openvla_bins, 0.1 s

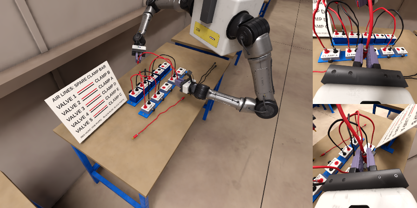R -123 -301 1190, 0 92 -39, -98 -7 -17, 12. L 134 -140 1092, -72 -39 58, 69 -49 53, 12. Base. Camera 885, 1 -70 -71

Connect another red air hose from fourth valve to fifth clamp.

134 127 143 127 123 119 0 133 120 144 132 122 124 1 128 128 128
